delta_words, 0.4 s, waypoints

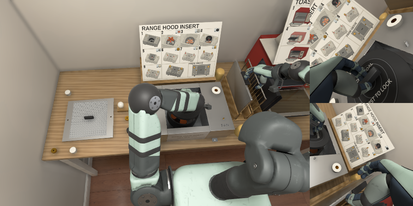R 436 657 473, 0 100 1, -50 -1 87, 48, tips 12 9 105, 20 69 106, 5 70 105, -8 34 55. L 165 802 453, 1 100 -2, -2 -2 -100, 9, tips 13 -28 104, 20 -51 105, 6 -50 105, -8 -36 47. Base. Camera 975, 1 87 49, 100 -1 0

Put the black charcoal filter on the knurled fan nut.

R right 1 tipaway 0 open 1t500500500i500500500m500500500r500500500 L right 1 down 4 tipaway 1 close 9t500488496i499505498m499508496r500500500 B500500500
